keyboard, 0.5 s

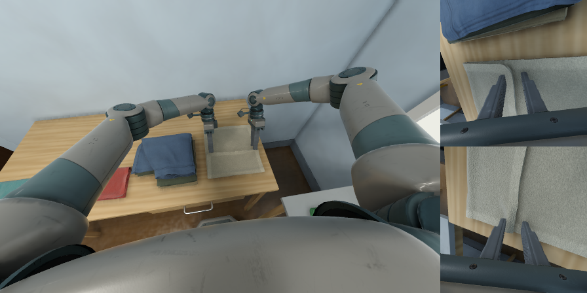R 190 691 445, 6 89 -46, -12 46 88, 30. L -51 690 425, 6 89 -46, -11 46 88, 30. Base. Head -9 57. Camera 1524, 0 84 54, 100 0 0

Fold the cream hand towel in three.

R> a5 r1 w37 i11 j1 L> a5 r1 w34 i11 j1
